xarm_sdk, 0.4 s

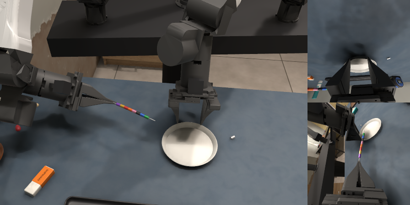R 442 -229 71, -15 86 -49, 65 -29 -70, 0. L 454 -54 23, 44 -5 -90, 11 99 0, 50. Camera 913 -154 525, -72 3 -70, 3 100 1
right.set_servo_cartesian([442.1, -228.5, 71.1, -125.0, -30.7, 29.9])
right.set_gripper_position(0)
left.set_servo_cartesian([453.6, -53.9, 23.0, -179.9, 26.5, 173.7])
left.set_gripper_position(567)

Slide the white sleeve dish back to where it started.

right.set_servo_cartesian([442.1, -228.5, 71.1, -125.0, -30.8, 29.9])
left.set_servo_cartesian([451.3, -50.1, 23.2, -180.7, 25.7, 173.3])
left.set_gripper_position(566)
